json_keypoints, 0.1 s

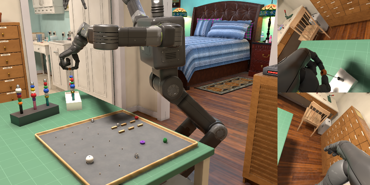R 418 -371 478, 0 0 -100, 100 0 0, 96, tips 15 -12 123, 21 106 124, 4 106 125, -13 107 122, -28 104 102. L 482 -12 158, 0 1 -100, -94 34 1, 5, tips 18 -33 106, 19 -60 107, 7 -45 63, -10 -42 56, -21 -41 51. Base. Camera 479 1350 423, -24 -93 -28, -97 26 -1
{"right": {"points": [417.2, -371.4, 598.1, 359.5, -371.0, 478.0, 475.5, -371.0, 478.3], "thumb": [14.9, -12.0, 123.1], "index": [21.1, 105.6, 124.2], "middle": [3.9, 106.3, 125.3], "ring": [-12.5, 106.7, 121.6], "little": [-28.2, 104.4, 102.2]}, "left": {"points": [482.0, -13.3, 278.3, 470.1, -8.2, 158.3, 493.1, -16.6, 158.2], "thumb": [17.8, -32.6, 106.2], "index": [18.5, -59.8, 107.4], "middle": [6.8, -44.5, 63.0], "ring": [-10.3, -41.9, 56.0], "little": [-21.5, -41.4, 51.2]}, "base": [0.0, 0.0, 0.000]}

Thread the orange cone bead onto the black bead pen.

{"right": {"points": [417.2, -371.0, 598.2, 359.7, -370.8, 478.0, 475.7, -370.8, 478.4]}, "left": {"points": [482.2, -12.9, 272.6, 472.4, -8.7, 152.7, 491.2, -15.5, 152.6], "thumb": [17.7, -36.0, 104.6], "index": [19.0, -55.9, 105.6], "middle": [6.8, -44.6, 62.9], "ring": [-10.5, -42.1, 55.7], "little": [-21.0, -41.4, 51.2]}, "base": [-0.2, 0.2, 0.000]}
